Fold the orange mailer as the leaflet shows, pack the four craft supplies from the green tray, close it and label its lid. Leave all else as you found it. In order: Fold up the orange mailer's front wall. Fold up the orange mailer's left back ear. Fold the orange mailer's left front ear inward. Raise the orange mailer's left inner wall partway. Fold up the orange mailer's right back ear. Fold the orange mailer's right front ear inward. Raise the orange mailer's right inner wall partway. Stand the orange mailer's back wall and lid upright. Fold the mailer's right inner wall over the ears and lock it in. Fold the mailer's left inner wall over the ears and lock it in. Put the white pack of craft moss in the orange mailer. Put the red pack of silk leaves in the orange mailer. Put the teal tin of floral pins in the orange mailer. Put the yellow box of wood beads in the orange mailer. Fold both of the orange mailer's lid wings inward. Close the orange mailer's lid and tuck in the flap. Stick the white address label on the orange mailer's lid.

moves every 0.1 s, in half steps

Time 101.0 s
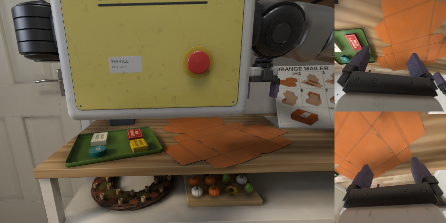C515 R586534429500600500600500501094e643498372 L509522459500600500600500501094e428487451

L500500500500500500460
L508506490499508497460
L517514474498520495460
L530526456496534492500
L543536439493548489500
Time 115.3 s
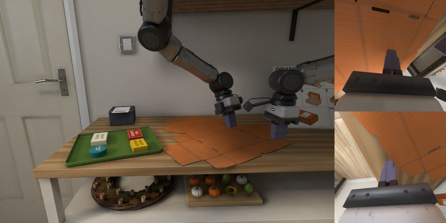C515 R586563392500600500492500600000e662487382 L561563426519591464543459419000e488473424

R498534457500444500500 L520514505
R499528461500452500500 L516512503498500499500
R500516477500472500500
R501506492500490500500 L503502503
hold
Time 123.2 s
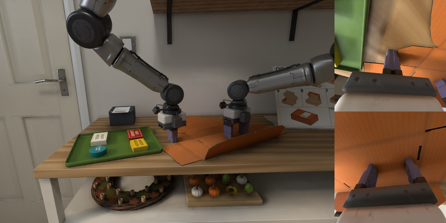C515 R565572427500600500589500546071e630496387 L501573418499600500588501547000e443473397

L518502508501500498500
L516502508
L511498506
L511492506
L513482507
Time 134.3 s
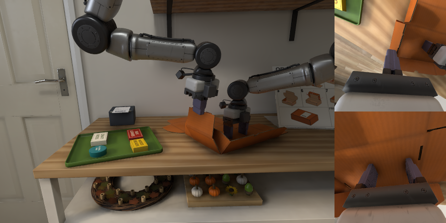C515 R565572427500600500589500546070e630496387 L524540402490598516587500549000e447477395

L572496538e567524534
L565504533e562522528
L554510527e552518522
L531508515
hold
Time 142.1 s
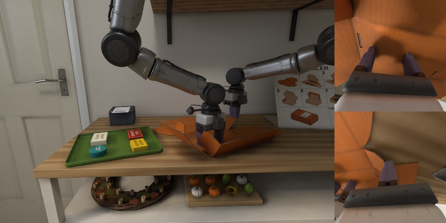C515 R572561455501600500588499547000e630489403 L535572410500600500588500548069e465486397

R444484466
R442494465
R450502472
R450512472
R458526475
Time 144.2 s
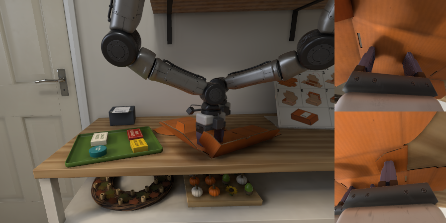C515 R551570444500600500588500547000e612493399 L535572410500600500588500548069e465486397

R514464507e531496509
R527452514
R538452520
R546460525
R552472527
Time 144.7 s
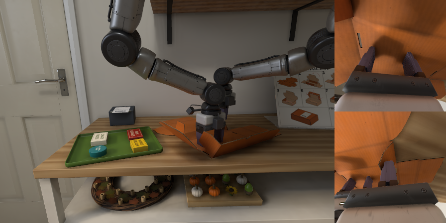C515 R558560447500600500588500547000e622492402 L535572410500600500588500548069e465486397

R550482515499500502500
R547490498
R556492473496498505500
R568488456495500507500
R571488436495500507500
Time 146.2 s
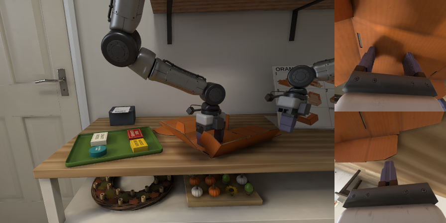C515 R599562403480597489586523546000e671484367 L535572410500600500588500548069e465486397

R499566502496500505500
R497536522
R494510540
R485484556
R473470558
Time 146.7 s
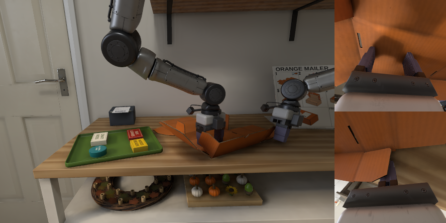C515 R597570410477597487585526546000e665487371 L535572410500600500588500548069e465486397

R452462553
R436464539
R426472517
R428480500
R437490486
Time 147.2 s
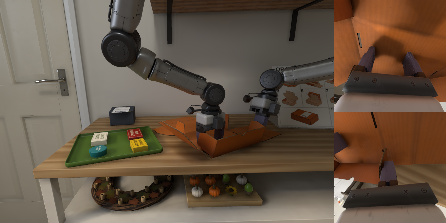C515 R581562417478597487585526546000e654491378 L535572410500600500588500548069e465486397

R450496480
R459502471e477510494
R466508465
R478512465
R488514468
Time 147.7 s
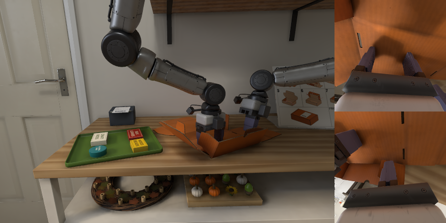C515 R570563410478597488585525546000e648494376 L535572410500600500588500548069e465486397

R496512475
R498508482
R501504490
hold
hold
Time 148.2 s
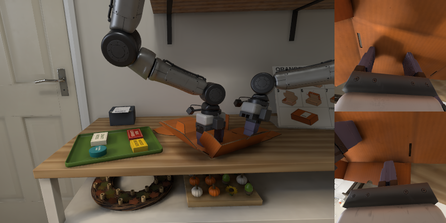C515 R569565406477597488585526546000e648495374 L535572410500600500588500548069e465486397

hold
R509492518
R515486537
R529484550
R543488547
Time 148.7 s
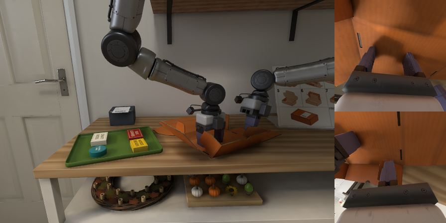C515 R573562414478597488585526546000e649494377 L535572410500600500588500548069e465486397

R553494536
R559502531
R566510547503498497500
R577514571505494491500
R583518584510490482500
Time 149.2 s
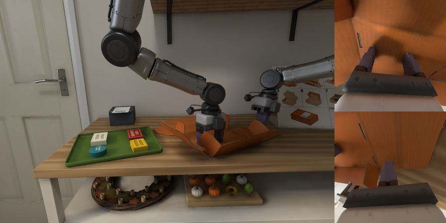C515 R590564428482598490585521549000e657489382 L535572410500600500588500548069e465486397

R584518587515488476500
R580518581517486474500
R572518574514488477500
R550524551509492486500
R526530528
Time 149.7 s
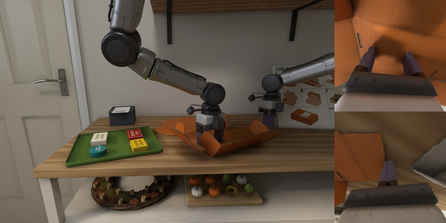C515 R607569446499600500581501558000e657486392 L535572410500600500588500548069e465486397

R510528508
R500522500
R491512495
R486504491
R488502492
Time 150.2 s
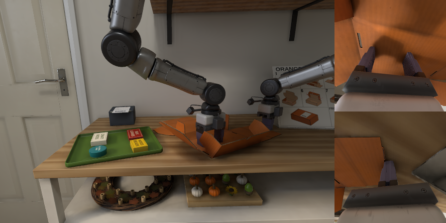C515 R606573445500600500581500558000e654487392 L535572410500600500588500548069e465486397

hold
hold
R495500496
R493498495501500503500
R493496495512500508500
R491490495522500516500
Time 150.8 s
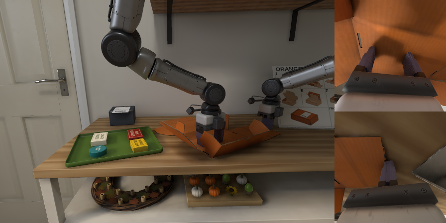C515 R606572445497600506582499558000e655487391 L535572410500600500588500548069e465486397

R490484492521508518500
R489478490516516514500
R487470489508520507500e518498479
R485462488501518503500
R481454487499512502500
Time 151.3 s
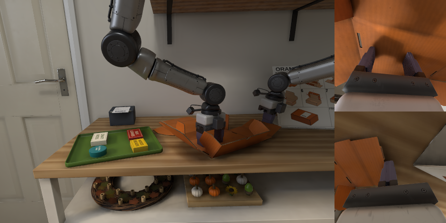C515 R604565444493598517589499546000e661486384 L535572410500600500588500548069e465486397

R477446486
R472440482
R465440479
R456442474
R451444470
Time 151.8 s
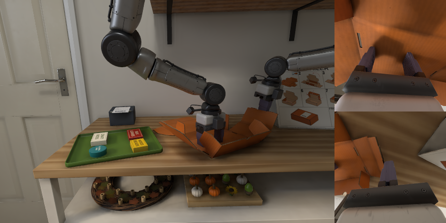C515 R596549439492598517589499545000e663486383 L535572410500600500588500548069e465486397

R444450468499500502500
R437456463
R431466461
R427474460
R427486460
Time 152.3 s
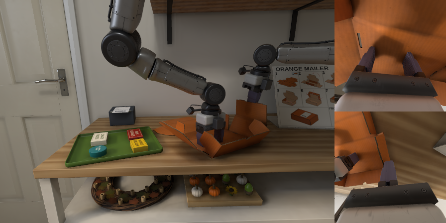C515 R578540430492598517589500545000e655490382 L535572410500600500588500548069e465486397

R429496460
R439506464e453518496
R449510470
R471508481
hold
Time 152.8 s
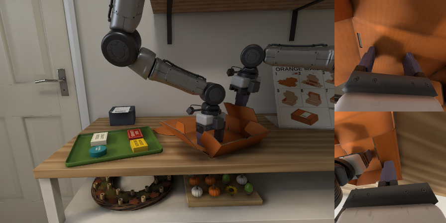C515 R565541423492598517589500545000e644495381 L535572410500600500588500548069e465486397

hold
hold
R500476500
R496460505
R487478542496500499500
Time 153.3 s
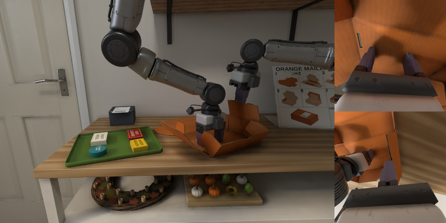C515 R565536424491598517589500545000e644495382 L535572410500600500588500548069e465486397

R477512583491498495500
R474528605489498494500
R473530607491498495500
R474532603491498495500
R472534605491498495500
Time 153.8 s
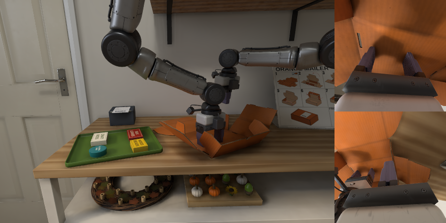C515 R557544451496600508589500546000e628492399 L535572410500600500588500548069e465486397

R470548591491498495500
R470564574491498497500
R482570540492498497500 L500522500
R495564515495498496500 L500524500
R505552498 L500526500
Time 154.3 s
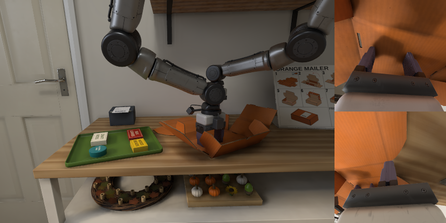C515 R552559464500600501588500548000e609486410 L535572410500600500588500548069e465486397

R506536496499500497500
R508524488498500499500
R510512482
R515500482
R514486484
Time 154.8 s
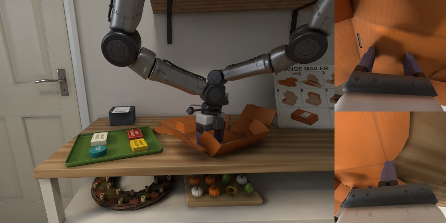C515 R554563461500600500588500548000e609488408 L535572410500600500588500548069e465486397

R513480481506500502500e543512485
R517478474511500506500
R521480469516500508500
R523484464516500508500
R525490458516500508500
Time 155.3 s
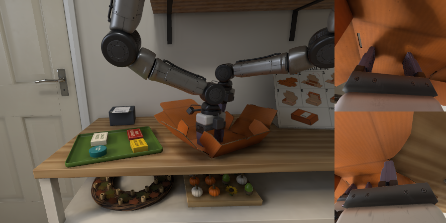C515 R557556455493599513588500548000e622491402 L535572410500600500588500547069e465487397

R527494454516500510500
R527498454518500510500
R527504454518500508500
R526510456516500508500
R525514458516500508500
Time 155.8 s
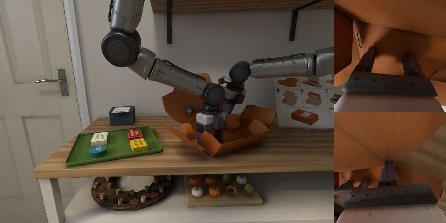C515 R561553447483594530588500548000e635495390 L535572410500600500588500547069e465487397

R525520460516500508500
R523524464514500507500
R517524474507500505500
R508522488502500501500
R505520498
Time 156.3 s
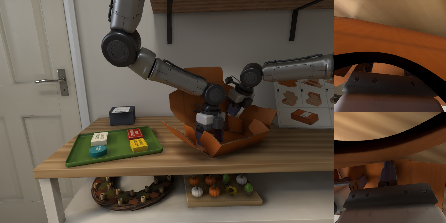C515 R564554441478590539588500548000e642495381 L535572410500600500588500547069e465487397

hold
L500526500500500500497
L500512500
L500492500
L502458501502500501500e485486512
L503420503504502501497
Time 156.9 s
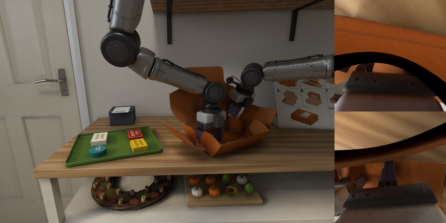C515 R565554441479590538588500548000e642496381 L536569410500600500588500547066e464486398

L486408497506504502500
L464414487506504502497
L436438476507504505500e433464491
L419464470507506505497e426462481
L427496472505504504500e441472475
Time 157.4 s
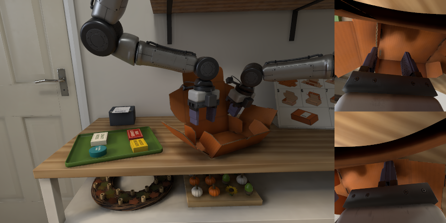C515 R565554441479590538588500548000e642495381 L525550407498600507590499544058e449477397

L453524483504502501497
L482542496
L494548500500500500497
L499550502499492502500
L504548508499482504497
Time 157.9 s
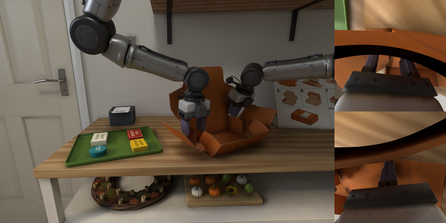C515 R565554441479590538588500548000e642495381 L519560405497600508589499545052e447478393

L508546507497474503500
L507542509497472503497e530522498
L504534506499478504500e525516500
L502522505499490502497
L498514499
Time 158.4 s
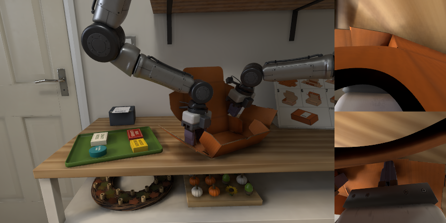C515 R565554441479590538588500548000e642495381 L520569407493600505579503561043e454483392

L498506499500500500497
hold
L501502498500500500497
L499502497
L499500497500500500497
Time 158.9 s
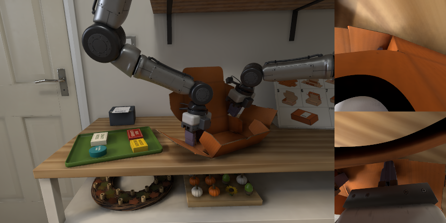C515 R565554441479590538588500548000e642495381 L520570407492600505579503561037e454483392

hold
L498500499500500500497
hold
L498502499500500500497
hold
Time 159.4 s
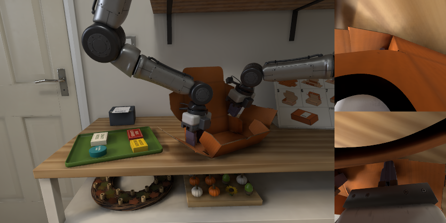C515 R565554441479590538588500548000e642495381 L520570407493600505579503561028e454483392

L501500498500500500497
hold
L500500500500500500497
L498500499
L498500499500500500497
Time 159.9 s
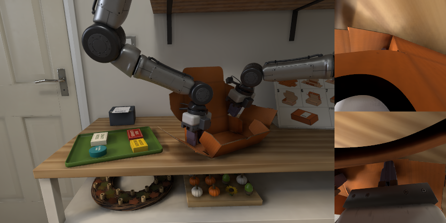C515 R565554441479590538588500548000e642495381 L520570407493600505579503561022e454483392

hold
L499500497500500500497
hold
L498502499500500500497
hold
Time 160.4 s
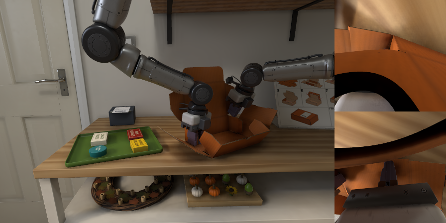C515 R565554441479590538588500548000e642495381 L520570407493600505579503561013e454483392

L500500500500500500497
hold
L501500498500500500497
hold
L499500497500500500497
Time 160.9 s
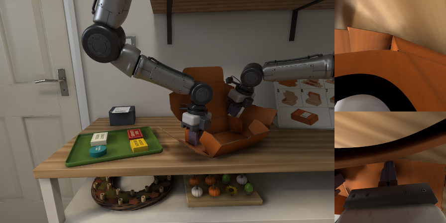C515 R565554441479590538588500548000e642495381 L520570407493600505579503561005e454483392

L498500499
hold
hold
R501518498
R503506497 L503504499507502505506
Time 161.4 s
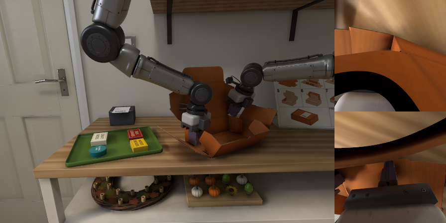C515 R565554441479590538588500548000e642495381 L520570407493600506579502561002e454483391

R506492496 L503508499512502508500
R512468496499506502500 L503512499
R522448499497514508500 L500516500503500503500
R545456505492532516500e539490480 L500516500
R569474516490548522540
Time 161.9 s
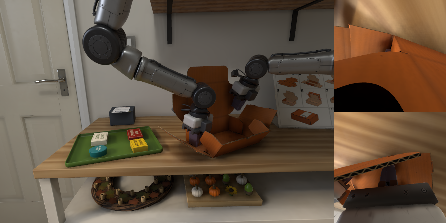C515 R570546440478590538592506538000e648494378 L520571407489599513579500561003e456485390

R581488522489556526540 L498514499496502501506
R583494523488558528540
R585498523488558528540
R581498522488556528540
R583498518488556528540
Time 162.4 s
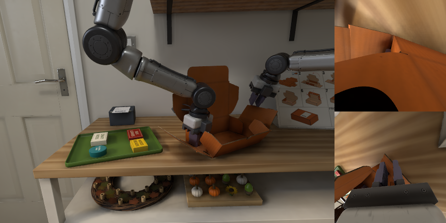C515 R591544446476589540594531486021e656492368 L520571407489599513579501561003e456485390

R581500511488556528540e524490462
R578510489488558528540e520492448
R569522467488558528540
R555530445486556527540
R545532437489554526537
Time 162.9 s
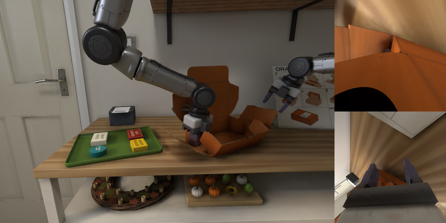C515 R609547442475587542563548439066e660490352 L520571407489599513579501561003e455485390

R540536429491544520500
R533542425493530513500
R510542436498516506500
R483538452499504502500
R473526469
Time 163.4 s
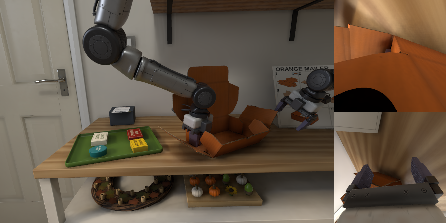C515 R613557425476586544541550424094e656489334 L520571407489599513579501561003e456485390

R471514479
R450494474506500502500
R424476463511500506500
R409474451513500507500e438500440
R406478452514500507500e434498441
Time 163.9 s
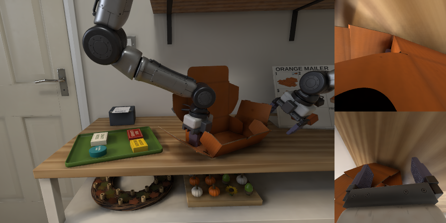C515 R598555416473583549540556427094e644490324 L520571407489599513579501561003e456485390

R413492457514500507500e433496449
R425504465514500507500
R446506485509500505500
R464502506
R474498519498498499500
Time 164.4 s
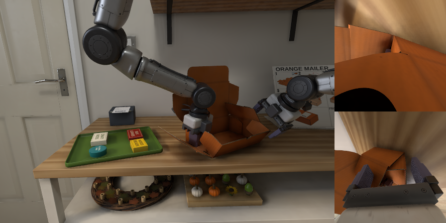C515 R581555410469576557536565433094e630490316 L520571407489599513579501561003e455485390

R476498519494498498500
R477498517491500495500
R478498514487500493500
R481496512486498493500
R485496512486498493500
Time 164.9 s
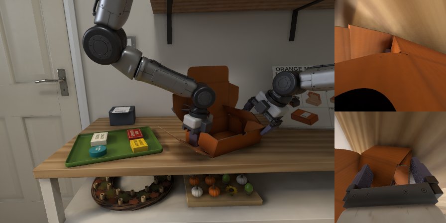C515 R575554414472582551539558428094e624493321 L520571407489599513579501561003e455485390

R486496510489500494500
R489498507491500495500
R494500504
hold
hold
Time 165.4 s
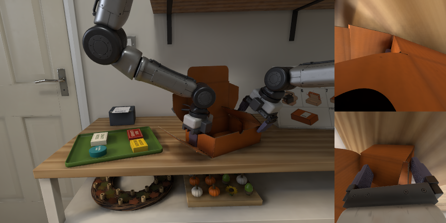C515 R573553416475585546541552425094e620495323 L520571407489599513579501561003e455485390

R486506497487498493500
R472512495475498487500
R468518493468498482500
R475522493466500482500
R482520496464500481500
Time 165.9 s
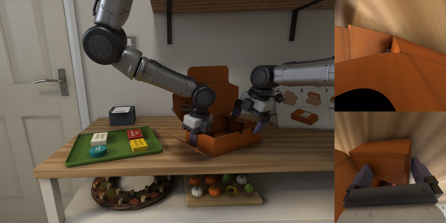C515 R568556414485595528546532417094e610497330 L520571407489599513579501561003e455485390

R490516499464500481500e464514553
R496514501470500483500
R497520501475500487500
R501526503480500491500
R509528503484498492500
